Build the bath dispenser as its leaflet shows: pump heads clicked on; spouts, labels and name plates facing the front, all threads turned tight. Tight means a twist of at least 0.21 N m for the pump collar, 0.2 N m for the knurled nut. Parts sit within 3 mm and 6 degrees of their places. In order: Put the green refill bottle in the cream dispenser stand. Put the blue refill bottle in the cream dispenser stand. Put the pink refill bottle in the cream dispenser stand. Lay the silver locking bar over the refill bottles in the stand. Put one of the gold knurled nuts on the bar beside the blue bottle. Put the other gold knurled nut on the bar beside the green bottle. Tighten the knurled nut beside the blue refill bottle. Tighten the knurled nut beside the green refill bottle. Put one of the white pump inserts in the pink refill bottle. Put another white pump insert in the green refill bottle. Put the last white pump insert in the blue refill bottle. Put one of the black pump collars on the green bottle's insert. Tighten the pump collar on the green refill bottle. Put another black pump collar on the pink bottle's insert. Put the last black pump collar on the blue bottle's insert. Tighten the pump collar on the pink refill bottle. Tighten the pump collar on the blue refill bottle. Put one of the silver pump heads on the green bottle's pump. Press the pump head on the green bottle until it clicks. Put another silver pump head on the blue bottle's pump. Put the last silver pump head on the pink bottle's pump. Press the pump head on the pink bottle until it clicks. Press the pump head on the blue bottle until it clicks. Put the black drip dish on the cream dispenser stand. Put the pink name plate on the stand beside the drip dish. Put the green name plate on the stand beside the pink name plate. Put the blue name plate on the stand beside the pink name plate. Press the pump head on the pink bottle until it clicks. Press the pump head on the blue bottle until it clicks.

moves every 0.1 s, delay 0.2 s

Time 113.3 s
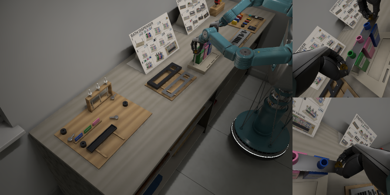C546 R625745655500600500467501594017t515532623i524564625m505563625e695681673 L588745605501600499540499408017t516468623i524436625m505437625e631697520

R501499500500517500500 L501499500501520501500
R501499500
L501499500499501500500t499477491i498513496m501512495
hold
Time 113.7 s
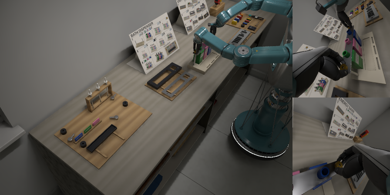C546 R625745655500600500504500600017t515532623i524564625m505563625e688684662 L587745605500600501499501400017t516468623i524436625m505437625e632699528

hold
R500499500500498500500t502514496i498492498m500494498 L500500500500499500500t500487496i499507498m500507497
R500499501500496500500t500501500i500499500m500499500 L500500500500495500500t501499500i499500500m499501500
R500499501500488500500t500499500i500501500m500501500 L500500500500481500500t501501500i500499500m499500500
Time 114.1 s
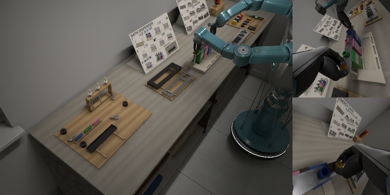C546 R625745655500600500504500600017t515532623i524564625m505563625e688684662 L587745605500600500499500400017t515468623i524437625m506436625e632699529

R500500500500480500500t500499500i500501500m500502500 L500500500500466500500t502501500i500498500m499499500e498493474
R500500500500472500500t500499500i500502500m500502500 L501500500500459500500t501501500i500497500m500498500
R500500500500464500500t499498500i500503500m500503500 L501500500500457500500t501501500m500498500
R501500500499459500500t499498499 L500500501500456500500t501502500i499498500m500498500e500497498
